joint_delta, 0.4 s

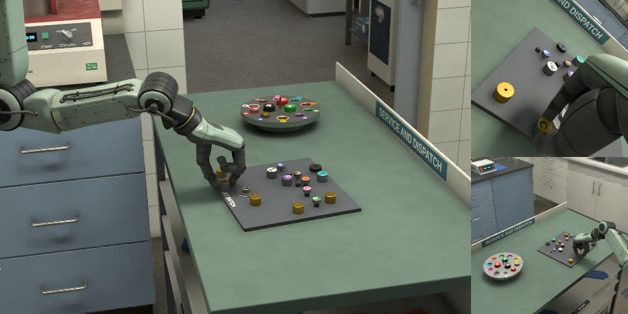R joints 32 -9 112 21 -69 -33, 481 -146 914, 5 0 -100, 100 0 5, 7, tips 20 37 148, 21 75 150, 8 53 86, -13 49 76. Torso joints 788. Base. Camera 75 -1654 1640, 25 88 -39, 96 -29 -3

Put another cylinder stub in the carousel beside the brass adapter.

R449518552462450573493t501513497i502489496m500500494r500501495 B500500500
